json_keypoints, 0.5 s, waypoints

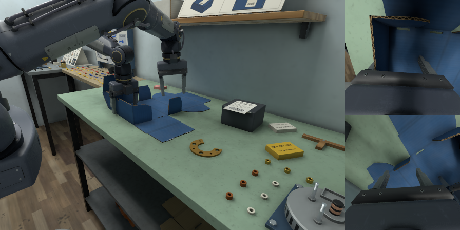R 651 -116 97, 8 0 -100, -85 53 -7, 75. L 513 41 15, 1 11 -99, 100 -4 1, 90. Base. Camera 120 -695 315, 62 68 -38, 74 -67 0
{"right": {"points": [641.4, -116.6, 216.3, 691.3, -141.2, 99.9, 611.1, -91.0, 93.5]}, "left": {"points": [511.4, 27.9, 134.5, 567.4, 38.2, 15.5, 458.0, 42.9, 14.8]}, "base": [0.0, 0.0, 0.000]}

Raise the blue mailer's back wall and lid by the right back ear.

{"right": {"points": [663.2, -123.9, 186.6, 711.0, -127.1, 63.5, 601.0, -120.4, 70.1]}, "left": {"points": [513.0, 27.5, 124.7, 565.0, 37.7, 3.8, 455.6, 42.9, 6.9]}, "base": [-0.1, -0.1, 0.000]}
